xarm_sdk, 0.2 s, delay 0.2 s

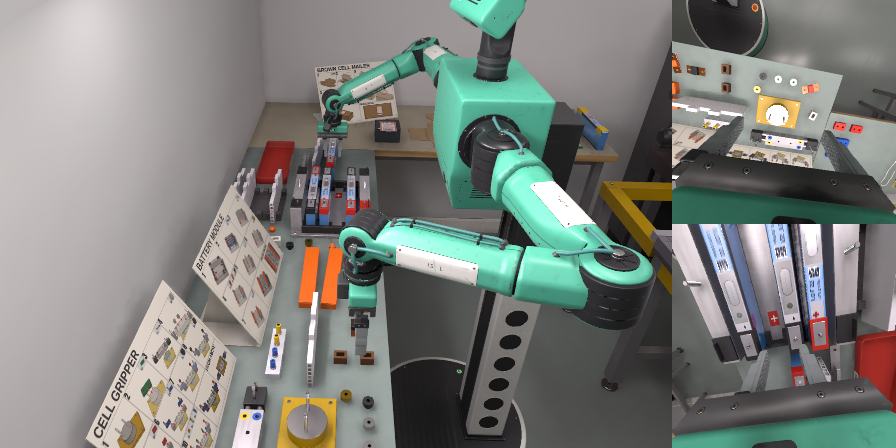R 440 -587 188, -1 -1 -100, 100 -1 -1, 42. L 354 504 352, 0 0 -100, 0 100 0, 110. Base. Camera 388 1228 1056, 2 -84 -55, -100 -3 1
right.set_servo_cartesian([439.6, -587.3, 187.8, -179.4, 0.6, 89.3])
right.set_gripper_position(324)
left.set_servo_cartesian([353.6, 503.7, 352.4, -179.9, 0.1, 180.0])
left.set_gripper_position(850)
base.move(0.0, 0.0, 0.0)

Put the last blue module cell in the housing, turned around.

right.set_servo_cartesian([440.5, -583.9, 189.5, -179.4, 0.7, 89.3])
left.set_servo_cartesian([354.6, 507.6, 350.5, -179.7, 0.1, 180.0])
base.move(-11.1, -24.4, 0.0)
